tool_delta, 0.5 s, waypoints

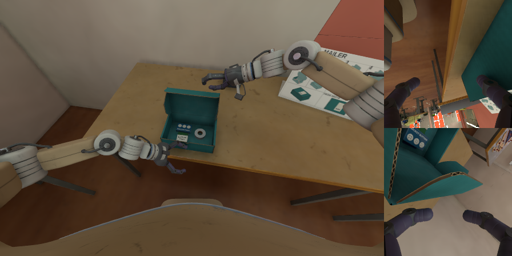R 55 358 454, -83 51 22, -55 -70 -45, 40, tips 0 -29 130, 0 28 130. L -36 585 240, 72 69 12, 6 -23 97, 89, tips 0 53 146, 0 -52 147. Base. Head 0 55. Camera 632, 0 82 57, 100 0 0

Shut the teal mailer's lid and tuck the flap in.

R506493509500500500501t500499500i500501500 L500500501t500500500i500500500 B500500500
